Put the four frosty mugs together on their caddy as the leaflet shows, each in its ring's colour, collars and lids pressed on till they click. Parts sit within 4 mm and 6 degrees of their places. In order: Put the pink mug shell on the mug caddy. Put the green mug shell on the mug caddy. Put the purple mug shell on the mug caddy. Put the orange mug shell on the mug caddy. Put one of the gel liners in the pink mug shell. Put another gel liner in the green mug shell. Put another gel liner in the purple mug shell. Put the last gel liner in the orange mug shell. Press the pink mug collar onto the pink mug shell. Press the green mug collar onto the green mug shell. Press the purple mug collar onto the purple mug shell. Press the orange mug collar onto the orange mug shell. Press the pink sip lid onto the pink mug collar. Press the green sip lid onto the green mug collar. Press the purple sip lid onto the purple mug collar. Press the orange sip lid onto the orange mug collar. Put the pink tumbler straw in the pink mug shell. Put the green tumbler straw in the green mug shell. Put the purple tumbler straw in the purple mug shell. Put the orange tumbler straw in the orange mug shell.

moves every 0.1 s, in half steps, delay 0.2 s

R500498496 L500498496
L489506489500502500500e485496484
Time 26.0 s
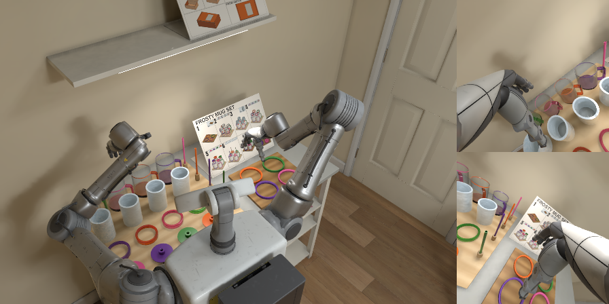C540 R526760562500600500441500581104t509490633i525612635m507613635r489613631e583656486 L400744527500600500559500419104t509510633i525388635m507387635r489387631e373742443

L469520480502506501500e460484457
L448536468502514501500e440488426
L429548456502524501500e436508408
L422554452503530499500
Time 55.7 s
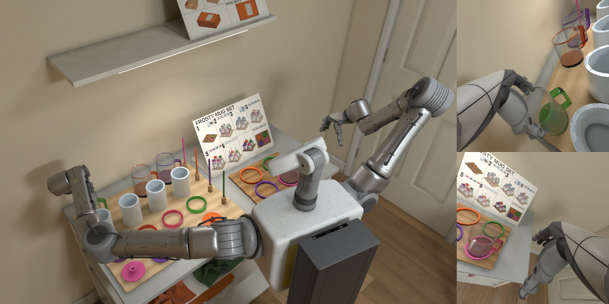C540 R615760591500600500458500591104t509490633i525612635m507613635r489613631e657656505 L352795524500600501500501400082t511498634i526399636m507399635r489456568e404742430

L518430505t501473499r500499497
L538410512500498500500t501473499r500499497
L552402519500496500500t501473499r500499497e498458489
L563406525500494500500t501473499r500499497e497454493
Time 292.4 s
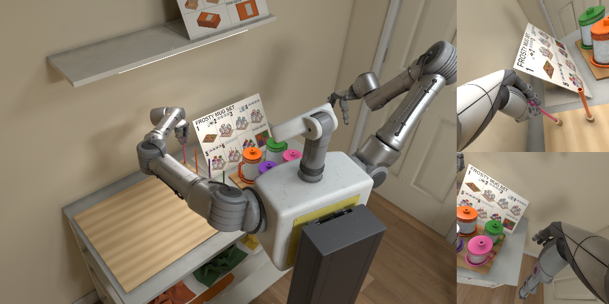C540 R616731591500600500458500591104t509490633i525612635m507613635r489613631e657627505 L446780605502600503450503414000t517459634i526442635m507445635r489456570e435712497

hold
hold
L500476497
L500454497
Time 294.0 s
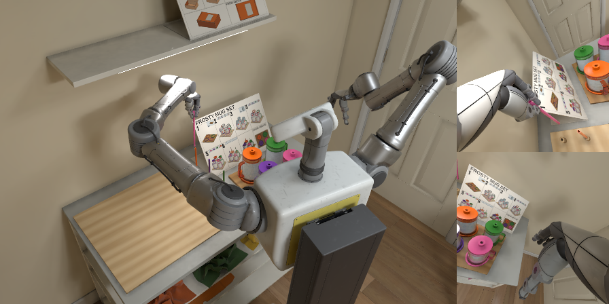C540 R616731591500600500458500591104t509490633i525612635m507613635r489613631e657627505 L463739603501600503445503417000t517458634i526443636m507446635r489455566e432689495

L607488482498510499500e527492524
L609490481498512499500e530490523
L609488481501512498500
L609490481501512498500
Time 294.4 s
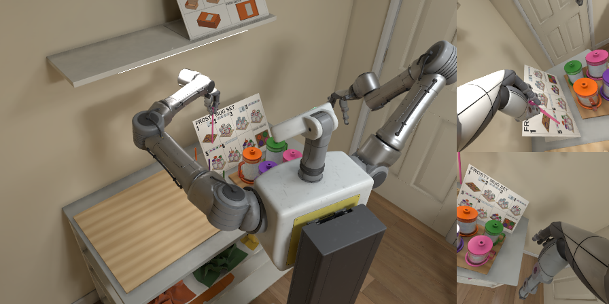C540 R616731591500600500458500591104t509490633i525612635m507613635r489613631e657627505 L485734600502600503439503421000t517458634i526443636m507446635r489455566e436684498

L607488482500510500500
L607490482500510500500
L609492481501510498500e547490530
L609494481501510498500e551490531
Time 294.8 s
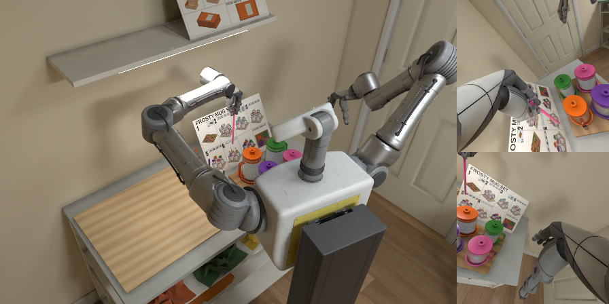C540 R616731591500600500458500591104t509490633i525612635m507613635r489613631e657627505 L511732596502600502432503427000t517458634i526443636m507446635r489455566e445681504

L609498481500510500500e558494533
L606500481500510500500e560498532
L603504482501508498500e560504532
L595506483501506498500e558506529
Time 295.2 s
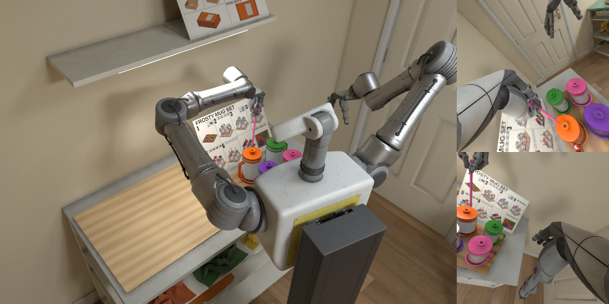C540 R616731591500600500458500591104t509490633i525612635m507613635r489613631e657627505 L535731593502600502427503432000t517458634i526443636m507446635r489455566e457679511

L574506486e548504522
L547504489501502498500e532502513
L525500493e520504509
L511500495
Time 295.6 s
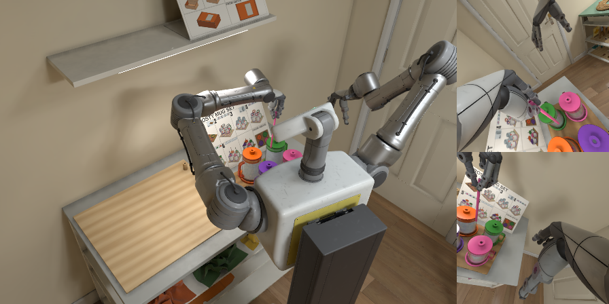C540 R616731591500600500458500591104t509490633i525612635m507613635r489613631e657627505 L552733591502600502424503435000t517458634i526443636m507446635r489455566e465679515

L502500497
hold
hold
hold
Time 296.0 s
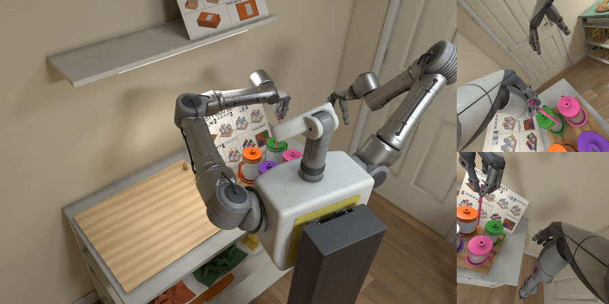C540 R616731591500600500458500591104t509490633i525612635m507613635r489613631e657627505 L555733590503600502424504435000t517458634i526443636m507446635r489455566e467679516

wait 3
L510498492
L524498490
L536498486
L542498485
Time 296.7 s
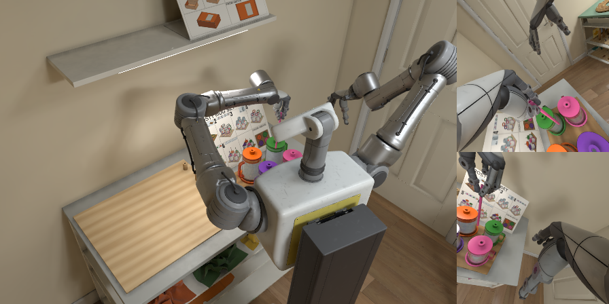C540 R616731591500600500458500591104t509490633i525612635m507613635r489613631e657627505 L557733590503600502424504435000t517458634i526443636m507446635r489455566e469679516

L543498484
L543500484
L540498484
L540498484
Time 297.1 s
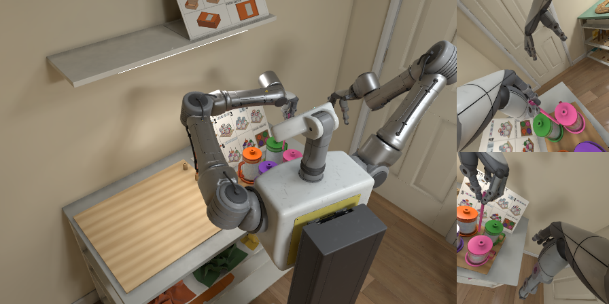C540 R616731591500600500458500591104t509490633i525612635m507613635r489613631e657627505 L566733588503600502424503435000t517458634i526443636m507446635r489455566e474678518

L534498487
L524500490
L512502494
L504506498
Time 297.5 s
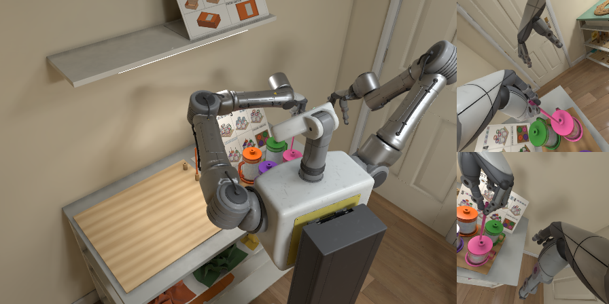C540 R616731591500600500458500591104t509490633i525612635m507613635r489613631e657627505 L573733586502600502424503435000t517458634i526443636m507446635r489455566e479678519

L500508500e510500502
L500508500e510500502
L500508500e508508503
L500510500
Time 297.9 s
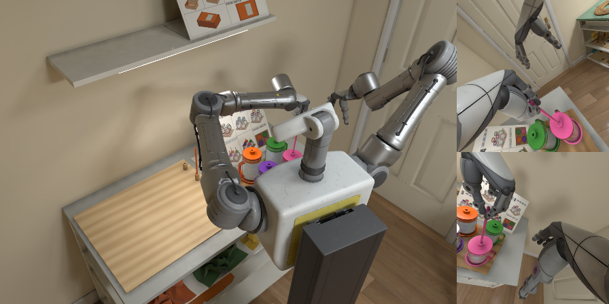C540 R616731591500600500458500591104t509490633i525612635m507613635r489613631e657627505 L575735586503600502424504435000t517458634i526443636m507446635r489455566e480678519

L498512499
L500512497
L498508496
hold
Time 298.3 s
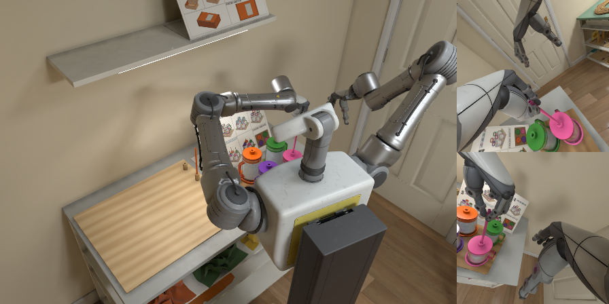C540 R616731591500600500458500591104t509490633i525612635m507613635r489613631e657627505 L575737586503600502424504435000t517458634i526443636m507446635r489455566e481680520

hold
hold
L500508497
L497520498
L496530499
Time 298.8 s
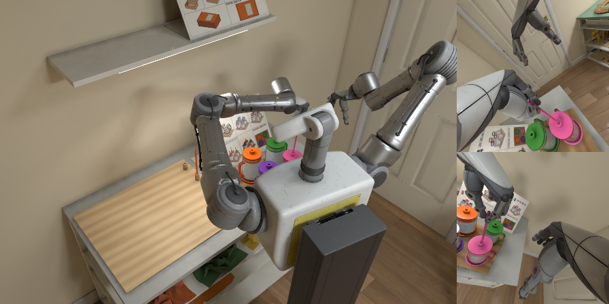C540 R616731591500600500458500591104t509490633i525612635m507613635r489613631e657627505 L575739586503600502424504435000t517458634i526443636m507446635r489455566e481681520

L496534499
L497542498
L497552498
L498562496
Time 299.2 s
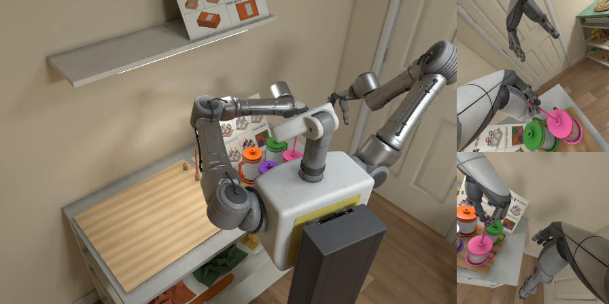C540 R616731591500600500458500591104t509490633i525612635m507613635r489613631e657627505 L575746587503600502424504435000t517458634i526443636m507446635r489455566e480686520

L498570496e507542505
Re500502507 L498568496
L500560497
L501550496
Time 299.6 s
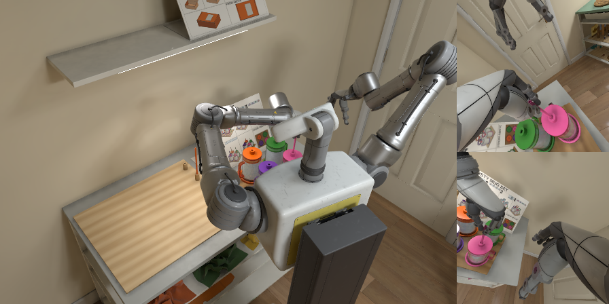C540 R616731591500600500458500591104t509490633i525612635m507613635r489613631e658627505 L574759587503600502424503435000t517458634i526443636m507446635r489455566e481695521

L498534496
L498526496
L498520496
L500516497
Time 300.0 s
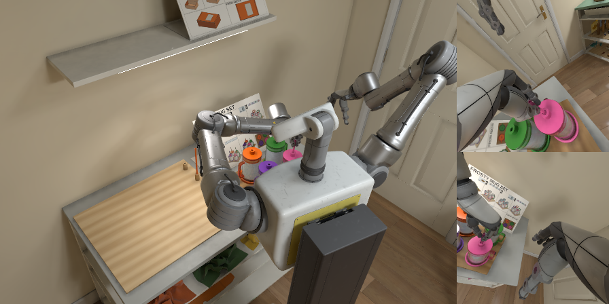C540 R616731591500600500458500591104t509490633i525612635m507613635r489613631e657627505 L574770587503600502424503435000t517458634i526443636m507446635r489455566e481701521

L500514497t500497499
L500512497t500500499i499499499m500497500r500501501
L498514496t499505500i501492501m500490501r500501503
L498514496t499509500i501493499m500488500r500501505
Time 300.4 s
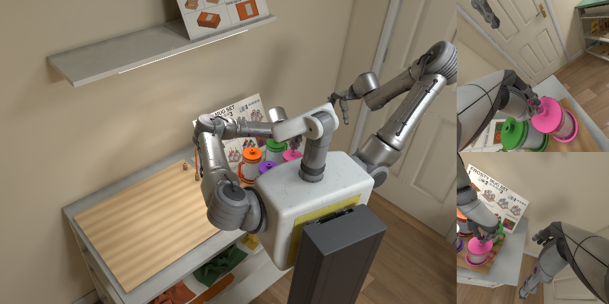C540 R616731591500600500458500591104t509490633i525612635m507613635r489613631e657627505 L575773587503600502424504435000t517458634i526443636m507447634r489455566e482704521

L498512496i501490500m500486501
L500506497i499494499m500492500
L500498497i499496500m500496501
L498476496t500501500e505478503
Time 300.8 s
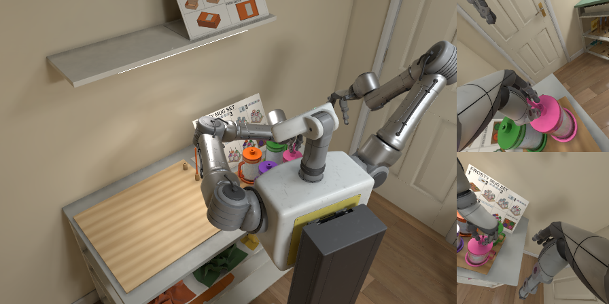C540 R616731591500600500458500591104t509490633i525612635m507613635r489613631e657627505 L574776587503600502424504435016t516466634i527434635m507433635r489457571e482706521

L496450495t500503500i500499500m500499500
L495430494i500498500
L490420490
L474432484m500499500
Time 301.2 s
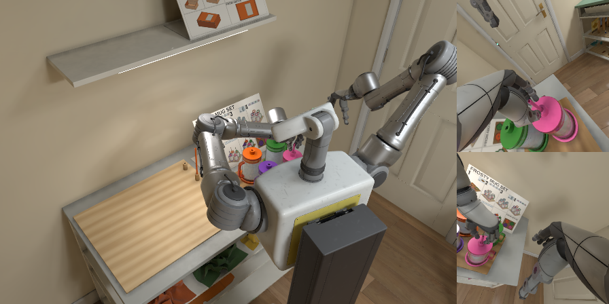C540 R616731591500600500458500591104t509490633i525612635m507613635r489613631e657627505 L574770587503600503424504435021t516468634i526431635m507431635r489457571e481699521

L456454476
L432476465
L413492456e417484471
L405502451
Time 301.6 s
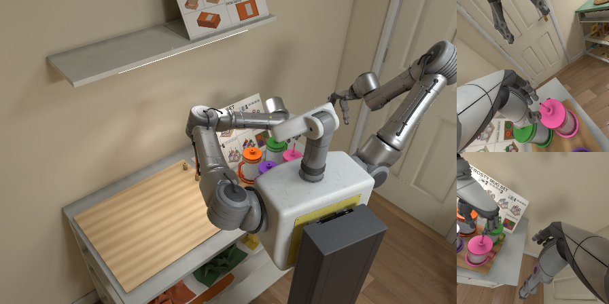C540 R616731591500600500458500591104t509490633i525612635m507613635r489613631e657627505 L569758584503600503424504435023t515469634i526430635m507430635r489457571e474693520

L405506451
L405508451
L405508451
L403508450
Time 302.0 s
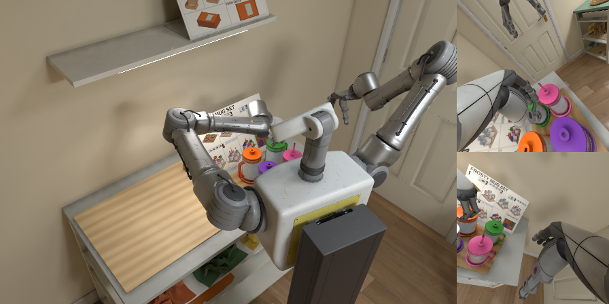C540 R616731591500600500458500591104t509490633i525612635m507613635r489613631e658627505 L548758574503600503424505435023t515469634i526429635m507429635r489457571e450692509

L402508451e426484441
L402508451e432480437
Re497500508 L403506450e434486434
L403506450
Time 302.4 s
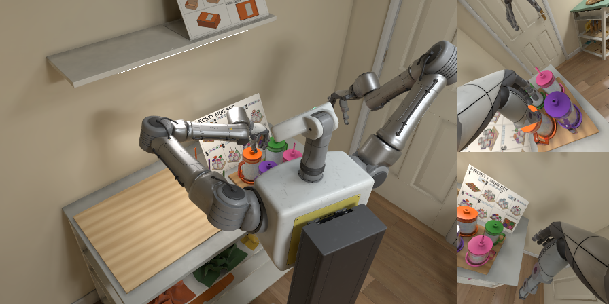C540 R616731591500600500458500591104t509490633i525612635m507613635r489613631e657627505 L528759565503600503424505435023t515469634i526429635m507429635r489457571e433690496

L404506452
L408510453
L416506456
L435506467
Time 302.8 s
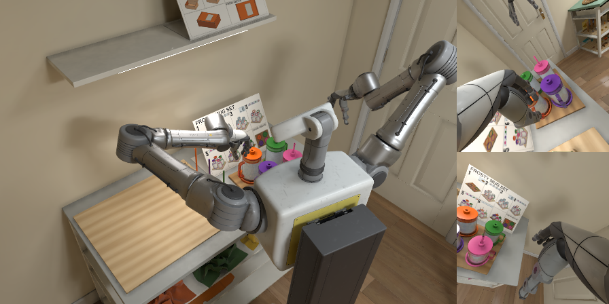C540 R616731591500600500458500591104t509490633i525612635m507613635r489613631e657627505 L508761555503600503424504435023t515469634i526429635m507429635r489457571e420688480

L457504477
L478502487
L489500492
hold
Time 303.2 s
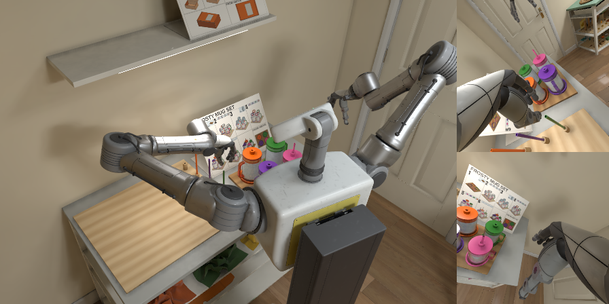C540 R615731591500600500458500591104t509490633i525612635m507613635r489613631e657627505 L496762549503600503424504435023t515469634i526429635m507429635r489457571e415686471

L498498496
hold
hold
hold
hold
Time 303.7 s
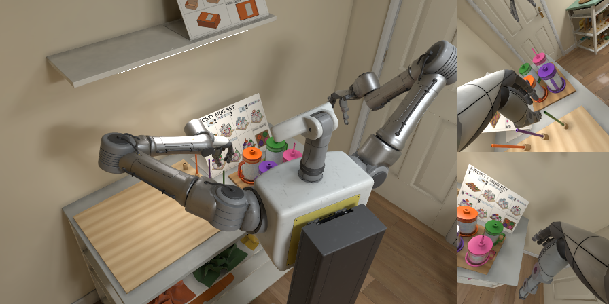C540 R616731591500600500458500591104t509490633i525612635m507613635r489613631e657627505 L495762548503600502424504435023t515469634i526429635m507429635r489457571e415686471

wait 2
L501520498
L502544497
L502558497
L500556497
L500544497e505526511
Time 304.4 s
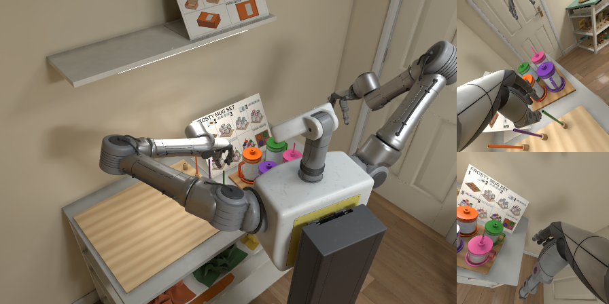C540 R616731591500600500458500591104t509490633i525612635m507613635r489613631e657627505 L495768548503600502424504435023t515469634i526429635m507429635r489457571e415692472

Re497500505 L500532497e504518508
L500524497e502520504
L499524494e500520503
L500512497e502510504
